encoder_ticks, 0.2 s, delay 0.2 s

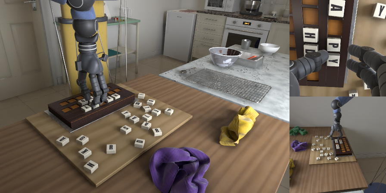R joints 69 53 -96 104 -70 -19 128, 657 -335 89, 1 0 -100, 98 19 1, 33, tips 0 -28 177, 15 28 179, -15 27 178. Torso joints 884. Base. Camera 1334 -627 475, -69 56 -46, 61 79 4
2832,2646,957,3234,1249,1835,3508,33,0,-28,177,15,28,179,-15,27,178,884,0,0,2048

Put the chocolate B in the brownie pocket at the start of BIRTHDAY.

2856,2509,945,3209,1212,1833,3526,36,0,-30,177,15,29,179,-15,29,178,884,0,0,2048
